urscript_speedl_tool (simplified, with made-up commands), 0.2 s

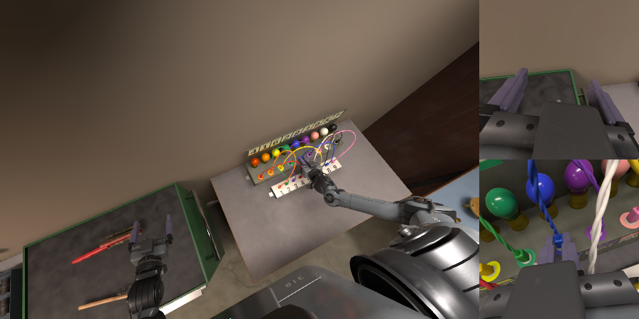R 351 888 353, -19 53 83, 98 0 22, 13. L -304 639 14, -27 40 87, 96 18 22, 94. Base. Head -25 68. Camera 989, 0 93 37, 100 0 0

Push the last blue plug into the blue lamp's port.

right: speedl(in_tool([-0.031, -0.003, 0.006, 0.01, -0.08, 0.02]), a=5)
right: rq_move(255)
left: speedl(in_tool([0.000, 0.000, 0.000, 0.00, 0.00, 0.00]), a=5)
left: rq_move(0)
set_base([0.000, 0.000, 0.00])
set_head([0.00, 0.00])
